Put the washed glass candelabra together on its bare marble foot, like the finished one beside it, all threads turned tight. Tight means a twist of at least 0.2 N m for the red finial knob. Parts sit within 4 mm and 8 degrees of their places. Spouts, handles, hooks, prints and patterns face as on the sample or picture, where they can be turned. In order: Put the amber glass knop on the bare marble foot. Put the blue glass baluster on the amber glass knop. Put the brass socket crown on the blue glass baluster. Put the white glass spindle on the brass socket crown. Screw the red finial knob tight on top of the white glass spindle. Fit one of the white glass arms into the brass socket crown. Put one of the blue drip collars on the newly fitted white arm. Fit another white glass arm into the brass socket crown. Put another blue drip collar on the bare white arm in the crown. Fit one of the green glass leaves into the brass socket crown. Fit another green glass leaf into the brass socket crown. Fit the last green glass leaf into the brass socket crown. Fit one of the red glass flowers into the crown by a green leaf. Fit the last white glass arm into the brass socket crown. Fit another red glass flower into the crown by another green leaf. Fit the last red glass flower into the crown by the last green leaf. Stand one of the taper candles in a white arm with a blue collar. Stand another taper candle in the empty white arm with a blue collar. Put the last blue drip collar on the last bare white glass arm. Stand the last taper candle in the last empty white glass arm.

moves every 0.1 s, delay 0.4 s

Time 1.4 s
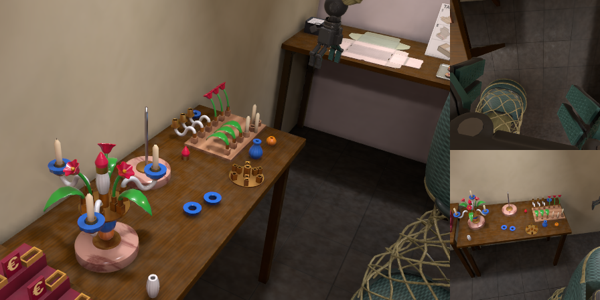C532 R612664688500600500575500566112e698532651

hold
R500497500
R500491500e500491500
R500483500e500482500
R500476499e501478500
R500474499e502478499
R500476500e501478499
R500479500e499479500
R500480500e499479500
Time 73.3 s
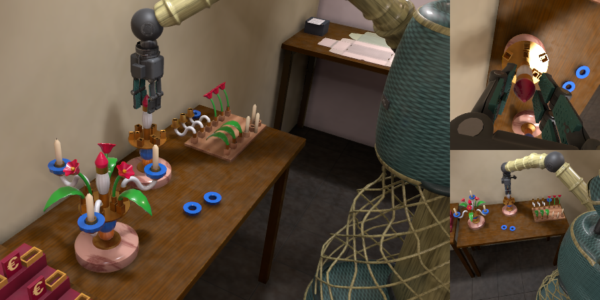C532 R454656561500600499591500458037e559544582

R500499500499447500500
R501499500499448500500
R501500500500447500500
R500500500500448501500e493508525
R500500500500448500500
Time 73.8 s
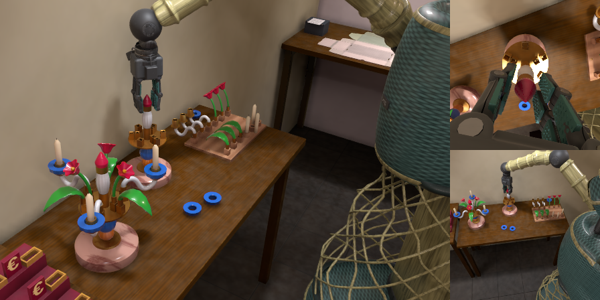C532 R454656561501600500585500553037e555545597

R500500500500448500500
R500500499499448500500
R500499500500448500500e494511524
R500500500500448501500
R500501500500448500500
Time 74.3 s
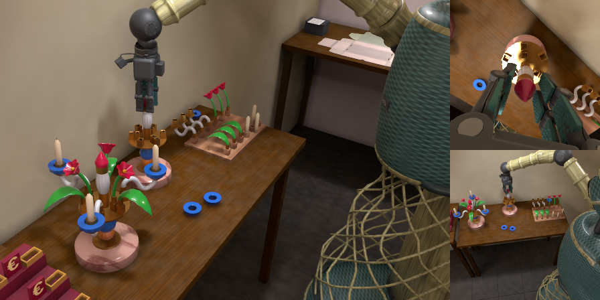C532 R454656561501600500501500600037e551548610

R501500500500447500500
R501500499499448500500e496513519
R500499500499447500500
R500500501500448501500
R500500500500448501500e496513517
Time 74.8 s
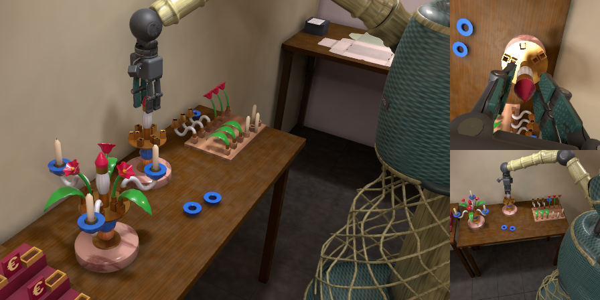C532 R454656561501600501416500555037e547554621

R501499499500447500500
R500500500500447500500
R500501500500448500500e496515513
R500500499500448500500
R500500500500451500500
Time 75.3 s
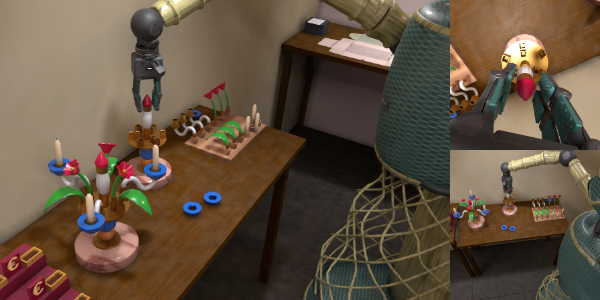C532 R454656561499600501409500459037e544561630

R501500500500470501500
R501500499500489500500
hold
R500500500
hold
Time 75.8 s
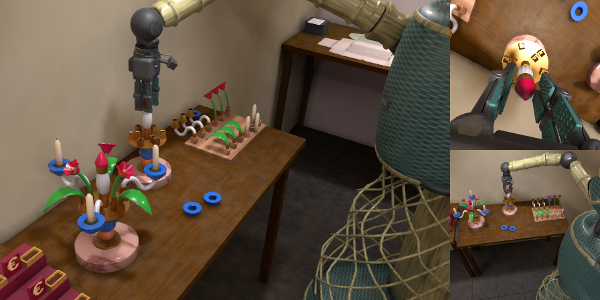C532 R453656561499600500484500401037e542568636

hold
R500499500500500500462
hold
hold
hold
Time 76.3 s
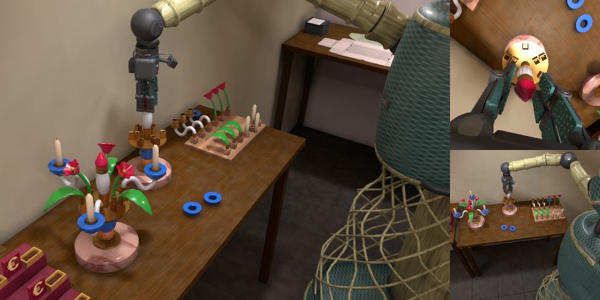C532 R454656561499600500493500400038e542569637

hold
hold
R500500500500512500500e501500501
R500500500500534500500
R500501500500548500500
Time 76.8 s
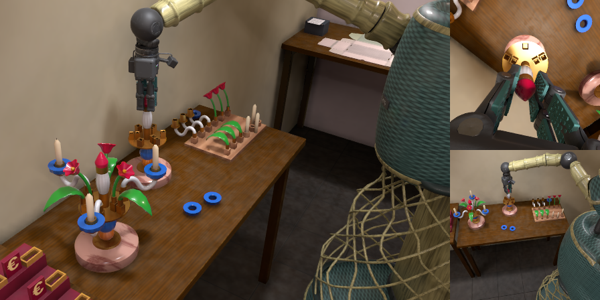C532 R454656561499600500494500400025e542569637

R500501500500552500500e503488490
R500501500500553500500
R500501500500553500500
R500501500500553500500e504487486
R500501500501553500500
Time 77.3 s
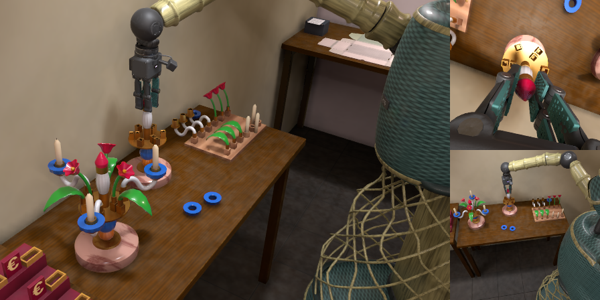C532 R454656561499600500453500412024e543566635

R500501500501553499500
R500501500500552499500e503489484
R500501500500552499500
R500501500500553499500
R500501500500553499500e503491481
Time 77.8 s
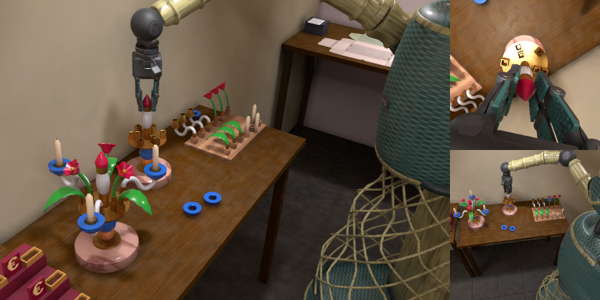C532 R454656561499600501400499494024e545559627

R500501499500552498500
R500501500500552498500
R500501500500553499500
R500501500500553499500e505493480
R500501500500552499500
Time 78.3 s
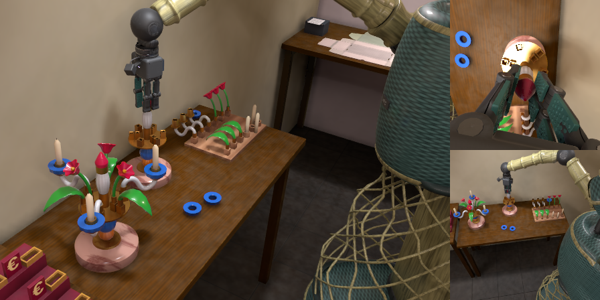C532 R454656561500600500441499581024e548552618

R500502500500552499500
R500502499500552499500
R500502499501553499500e506495475
R500502500501552499500
R500502500501552499500
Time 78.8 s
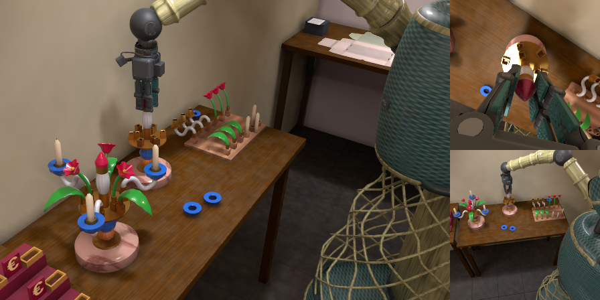C532 R454656561501600499537500593024e552547606

R500502500501552499500
R500502500501553499500
R500502500500553499500
R500502500500541499500e503504480
R500502500500519498500
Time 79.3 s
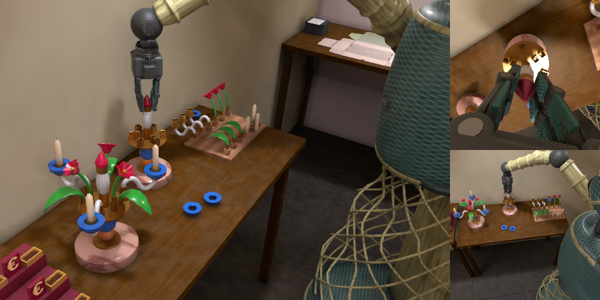C532 R454656561500600498598501519024e556543593

hold
R500502500500500499500
hold
hold
R500502500500499499513
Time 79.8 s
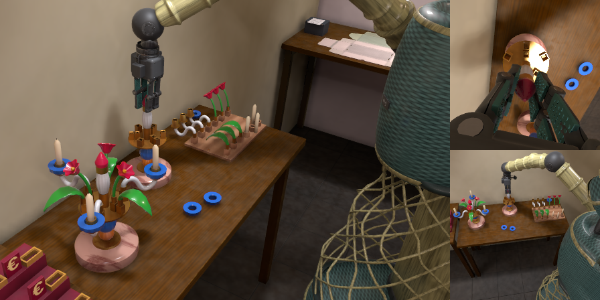C532 R454656561498600499583501445024e560544581

hold
hold
hold
R501499499500488500500
R501500499500466500500
R500500500500452500500
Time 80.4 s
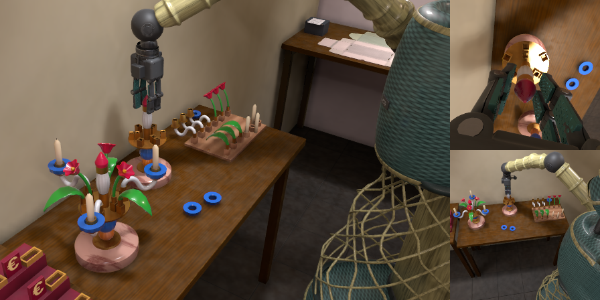C532 R454656561499600499583500444037e559544580

R500500501500448500500
R501500500500448500500e492502530
R501500499500447500500
R500499500500447500500
R500499500500448500500
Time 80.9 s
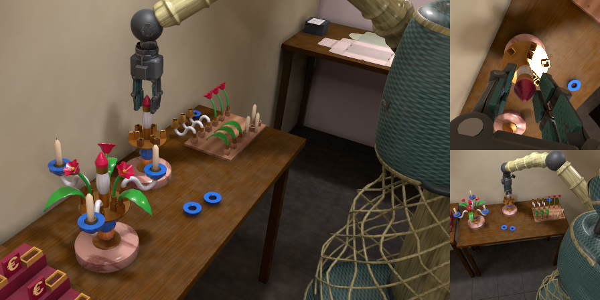C532 R454656561500600499599500485038e558544587

R500499500499448500500
R500500499499447500500e492509528
R500500500500448500500
R500500501500448500500
R500500500500447500500
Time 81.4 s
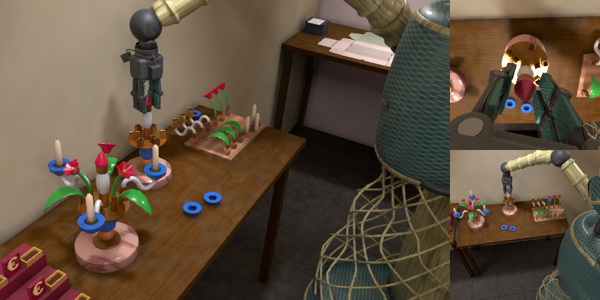C532 R454656561501600500566500576038e553545601

R500500499500448500500e494512522
R500500500500448501500
R500500501499447500500
R501499499499447500500
R501500499500448500500e495513519
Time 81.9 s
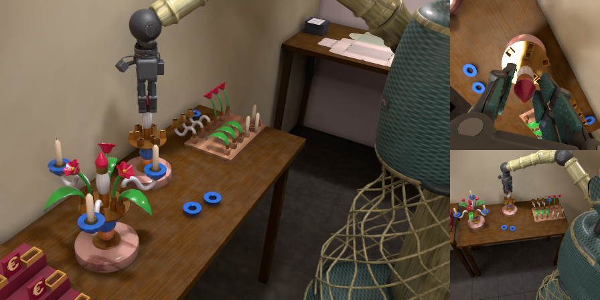C532 R454656561501600501471500596038e549550614

R501500500500447501500
R500500500500447501500
R500500500500447500500
R500500499500447500500e495516515
R500500499500448500500
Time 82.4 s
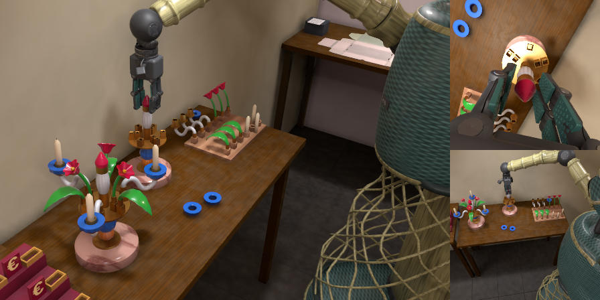C532 R454656561500600501404500527038e546557625

R500500501500448500500
R501499500500447500500e497514514
R501500499500447500500
R500500500499459500500
R500501500499481500500
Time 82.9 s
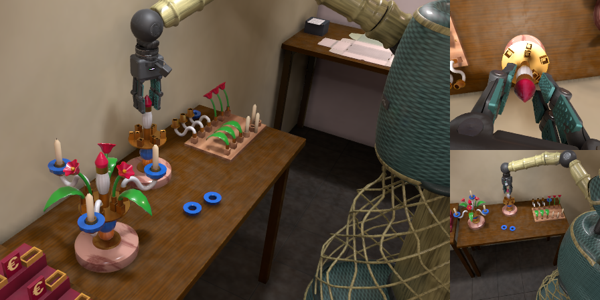C532 R454656561499600501426500433038e543564633

hold
hold
R500499499500500500500
hold
hold
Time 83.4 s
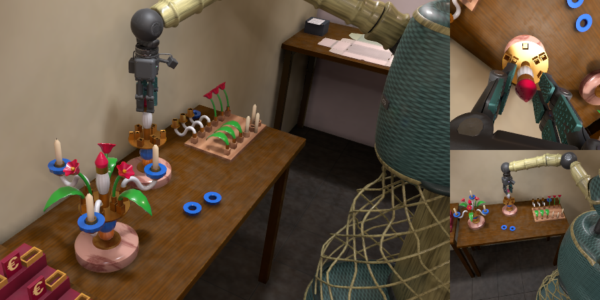C532 R454656562499600500494500400038e542570638

R500500500500500500462
hold
hold
hold
hold
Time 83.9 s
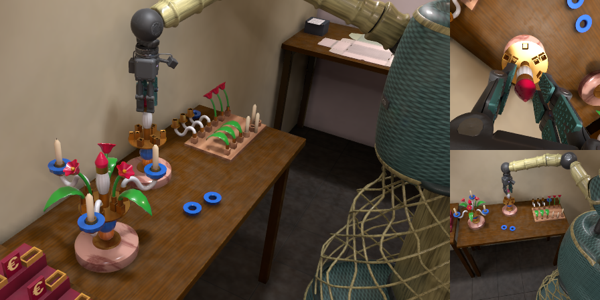C532 R454656561499600500494500400037e542570638

hold
R501500500500512500500
R501500500500533500500e502492495
R501501500501547500500
R501501500501553500500e503488488
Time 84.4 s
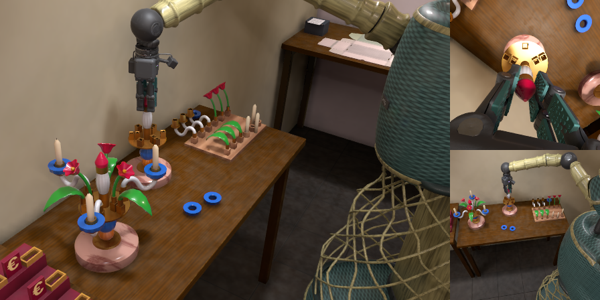C532 R454656561499600500494500400024e542570638

R501502500501554499500
R500502500500555499500
R500503500501555499500e503487484
R500503500501554499500
R500503500501555499500
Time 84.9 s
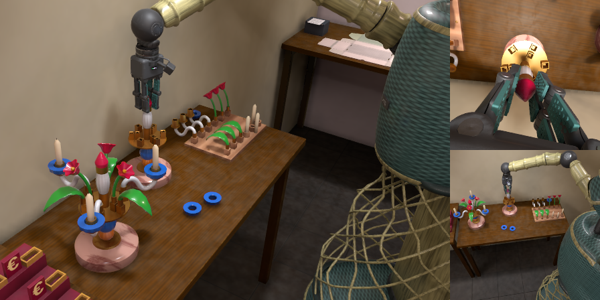C532 R454656561499600500429499430024e543565634

R500504500501556498500e503491481
R500504500500546498500
R500504500500523499500
R500504500500508500500
hold
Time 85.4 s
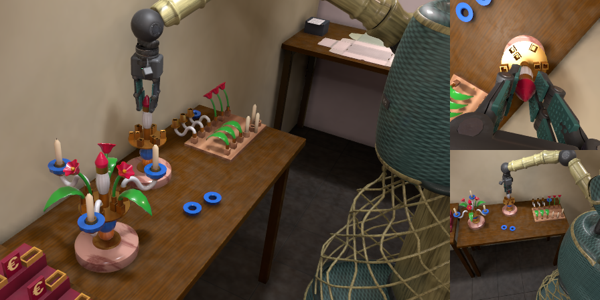C532 R454656561499600501403499525024e546557626

hold
R500498500
R500493500
R500488500
R501483500
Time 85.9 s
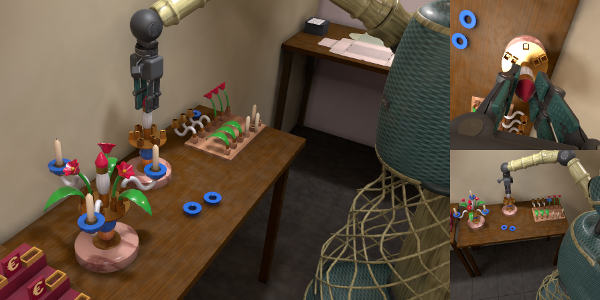C532 R454656561500600500415500552024e547555623

R501482500
hold
R501486499
hold
hold
